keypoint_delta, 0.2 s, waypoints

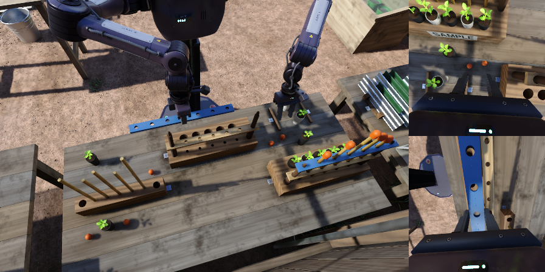R -75 753 488, 0 100 0, 25 0 -97, 33. L 366 860 568, 9 94 -33, -96 0 -26, 41. Base. Camera 1780, 1 88 47, 100 -1 0

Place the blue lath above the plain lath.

R597464488511501468493500532 L499500500501500499501500499 B500500500
